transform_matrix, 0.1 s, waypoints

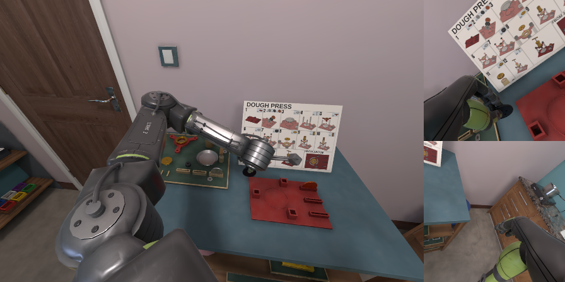R 423 -295 251, 0 0 -100, 100 0 0, 96, tips 15 -12 123, 21 106 124, 4 106 125, -13 107 122, -28 104 102. L 446 296 121, 8 7 -99, -72 -68 -11, 0, tips 15 -40 124, 24 -53 125, 7 -53 125, -10 -43 56, -22 -42 51. Base. Head 51 38. Camera 77 67 575, 50 61 -62, 77 -63 0
right matrix: 0.000 1.000 -0.002 0.423 1.000 0.000 0.000 -0.295 0.000 -0.002 -1.000 0.251; gripper: 0.096; thumb: 0.015 -0.012 0.123; index: 0.021 0.106 0.124; middle: 0.004 0.106 0.125; ring: -0.013 0.107 0.122; little: -0.028 0.104 0.102
left matrix: 0.689 -0.721 0.075 0.446 -0.725 -0.685 0.075 0.296 -0.002 -0.106 -0.994 0.121; gripper: 0.000; thumb: 0.015 -0.040 0.124; index: 0.024 -0.053 0.125; middle: 0.007 -0.053 0.125; ring: -0.010 -0.043 0.056; little: -0.022 -0.042 0.051
base: 0.000 0.000 0.000
head: 0.886 0.665

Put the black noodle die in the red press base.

right matrix: 0.000 1.000 -0.001 0.422 1.000 0.000 0.001 -0.294 0.001 -0.001 -1.000 0.251
left matrix: 0.690 -0.721 0.072 0.503 -0.724 -0.685 0.079 0.211 -0.007 -0.107 -0.994 0.115; thumb: 0.018 -0.062 0.113; index: 0.020 -0.040 0.120; middle: 0.005 -0.043 0.120; ring: -0.010 -0.042 0.056; little: -0.021 -0.042 0.051
base: 0.001 0.000 -0.001
head: 0.879 0.665
